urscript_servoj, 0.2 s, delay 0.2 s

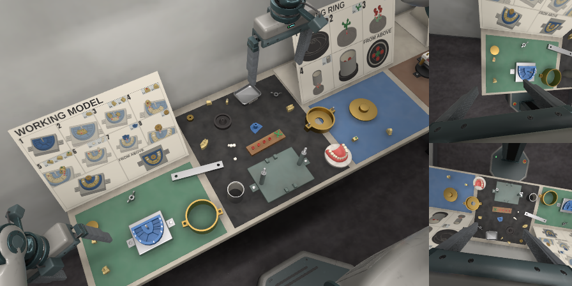R joints 121 16 -96 81 -61 97 -115, 602 -37 1188, 0 0 -100, 0 100 0, 128. L joints 82 88 -69 99 103 -98 23, 459 580 1001, 4 -21 -98, 15 -96 21, 128. Torso joints 662. Base. Camera 162 344 1810, 45 -20 -87, -47 -88 -4
servoj([2.1141, 0.2860, -1.6823, 1.4204, -1.0639, 1.6934, -2.0034]) # right
rq_move(0) # right
servoj([1.4250, 1.5335, -1.2010, 1.7354, 1.8027, -1.7066, 0.3968]) # left
rq_move(0) # left
set_torso([0.662])
set_base([0.000, 0.000, 0.0000])

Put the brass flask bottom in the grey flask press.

servoj([2.1197, 0.2845, -1.6864, 1.4173, -1.0586, 1.6929, -2.0065]) # right
servoj([1.7399, 1.4469, -1.5148, 1.7188, 1.7521, -1.7327, 0.3750]) # left
set_torso([0.660])
set_base([0.000, 0.000, -0.0002])
